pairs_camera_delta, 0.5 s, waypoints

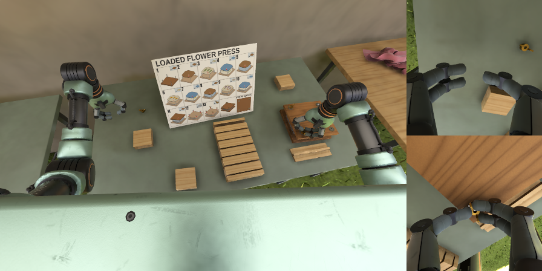R 425 -17 698, 0 44 90, 86 46 -23, 4, tips 0 -12 129, 12 5 130, -12 12 131. L -391 -90 726, 0 45 89, 93 -34 17, 24, tips 0 21 130, 12 -20 131, -12 -20 131. Base. Camera 683, 0 -45 -89

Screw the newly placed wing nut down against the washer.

R: position x=-1 y=+1 z=+0 rotation rx=+0.0 ry=+17.1 rz=+34.3 grip=-4 thumb thumb_x=+0 thumb_y=+7 thumb_z=-3 index index_x=+0 index_y=-4 index_z=-2 middle middle_x=+0 middle_y=-11 middle_z=-6 | L: position x=+0 y=+0 z=+0 grip=-1 thumb thumb_x=+0 thumb_y=+0 thumb_z=+0 index index_x=+0 index_y=+0 index_z=+0 middle middle_x=+0 middle_y=+1 middle_z=+0
